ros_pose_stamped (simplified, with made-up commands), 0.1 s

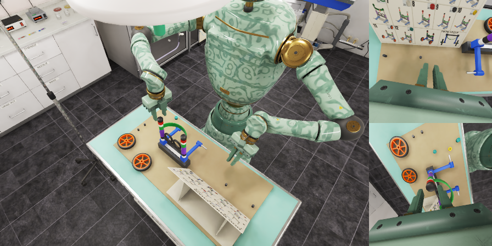R 530 -73 264, 3 0 -100, -99 14 -3, 35. L 429 251 129, 52 -9 -85, -17 -99 0, 14. Base. Camera 878 424 958, -44 -44 -78, -69 73 -2
right_pose: {position: {x: 0.5302, y: -0.0725, z: 0.2635}, orientation: {x: -0.656, y: 0.754, z: -0.009, w: 0.011}}
right_gripper: {position: 0.0352}
left_pose: {position: {x: 0.4290, y: 0.2512, z: 0.1294}, orientation: {x: 0.958, y: -0.082, z: 0.275, w: 0.022}}
left_gripper: {position: 0.0135}
base: {forward: 0.0000, left: 0.0000, turn_left: 0.000}

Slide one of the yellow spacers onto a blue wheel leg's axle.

right_pose: {position: {x: 0.5299, y: -0.0720, z: 0.2670}, orientation: {x: -0.817, y: 0.577, z: -0.008, w: 0.008}}
left_pose: {position: {x: 0.4289, y: 0.2512, z: 0.1294}, orientation: {x: 0.958, y: -0.082, z: 0.275, w: 0.022}}
